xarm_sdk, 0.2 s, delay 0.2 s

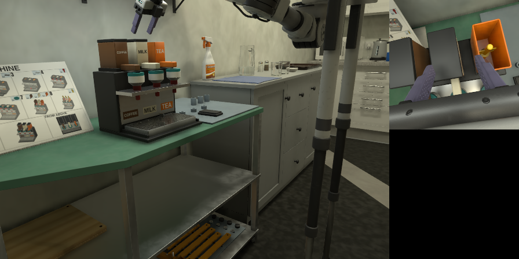R 732 384 1174, 58 0 -82, 0 -100 0, 68. Base. Camera -131 1164 1103, 60 -75 -27, -79 -62 -3
arm.set_servo_cartesian([732.0, 383.7, 1173.6, -179.9, -35.3, 0.2])
arm.set_gripper_position(523)
base.move(0.0, 0.0, 0.0)

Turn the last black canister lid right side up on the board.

arm.set_servo_cartesian([653.9, 322.9, 1140.5, -180.1, -18.2, 0.8])
base.move(-0.1, 0.0, 0.0)
